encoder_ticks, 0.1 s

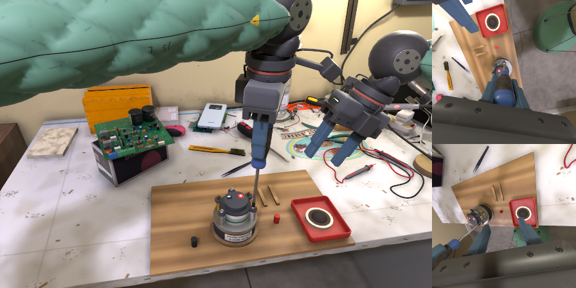R joints 121 77 -110 123 111 -72 65, 627 -363 923, 15 40 -91, -33 -84 -42, 60. L joints 110 9 -90 97 -71 91 -52, 646 -208 991, 0 0 -100, -66 75 0, 29. Torso joints 453. Camera 342 65 1261, 71 -43 -56, -52 -86 1
3423,2929,793,3445,3309,1231,2785,60,3294,2154,1026,3147,1239,3082,1461,29,453

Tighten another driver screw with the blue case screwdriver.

3423,2929,793,3445,3309,1231,2785,60,3264,2154,1057,3150,1213,3109,1144,0,453
